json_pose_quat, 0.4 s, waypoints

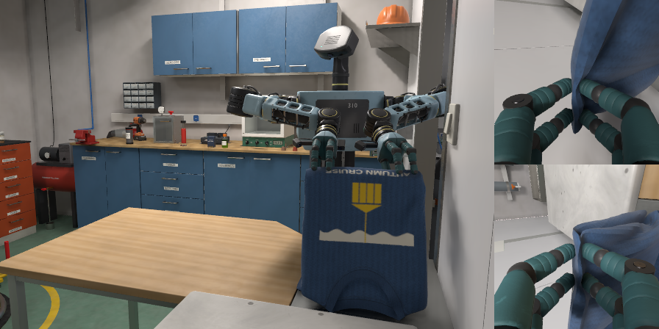R 645 -137 315, 85 -18 -49, -48 11 -87, 3, tips 18 -8 131, 19 11 130, -19 10 131, -19 -9 131. L 696 55 316, 87 10 -49, -48 -6 -87, 2, tips 19 9 129, 19 -10 131, -19 -10 131, -19 9 130. Base. Camera 1689 -268 493, -99 -6 -16, -6 100 0
{"right": {"position": [0.645, -0.137, 0.315], "rotation": [0.317, -0.542, 0.672, -0.391], "gripper": 0.003, "thumb": [0.018, -0.008, 0.131], "index": [0.019, 0.011, 0.130], "middle": [-0.019, 0.010, 0.131], "ring": [-0.019, -0.009, 0.131]}, "left": {"position": [0.696, 0.055, 0.316], "rotation": [0.378, -0.646, 0.572, -0.336], "gripper": 0.002, "thumb": [0.019, 0.009, 0.129], "index": [0.019, -0.010, 0.131], "middle": [-0.019, -0.010, 0.131], "ring": [-0.019, 0.009, 0.130]}, "base": [0.000, 0.000, 0.000]}

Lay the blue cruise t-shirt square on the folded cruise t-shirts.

{"right": {"position": [0.613, -0.129, 0.294], "rotation": [0.305, -0.550, 0.681, -0.376], "gripper": 0.000, "thumb": [0.019, 0.010, 0.122], "index": [0.019, -0.012, 0.118], "middle": [-0.019, -0.016, 0.117], "ring": [-0.019, 0.017, 0.116]}, "left": {"position": [0.665, 0.064, 0.294], "rotation": [0.364, -0.653, 0.580, -0.323], "gripper": 0.000, "thumb": [0.018, -0.006, 0.122], "index": [0.019, 0.016, 0.117], "middle": [-0.019, 0.017, 0.115], "ring": [-0.019, -0.016, 0.116]}}
